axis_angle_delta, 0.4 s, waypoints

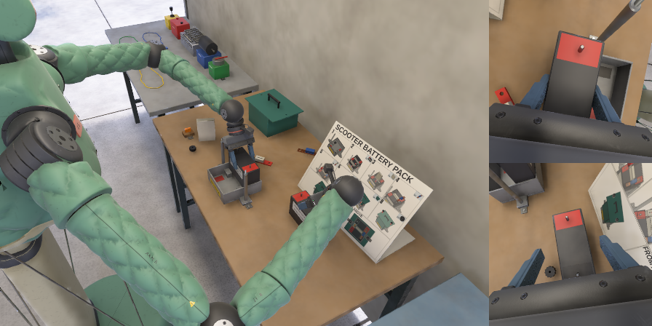R 785 -361 137, 0 61 -79, 100 0 0, 92. L 680 -45 101, 0 -46 -89, -100 0 0, 65. Base. Camera 223 -990 1018, 33 68 -66, 90 -44 -1

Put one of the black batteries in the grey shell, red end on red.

right position: 0.0 0.0 0.0
left position: 0.0 0.1 -0.5; rotation: -0.93 -0.15 -0.33 0.2; gripper: 5.5
base: 0.0 0.0 0.0
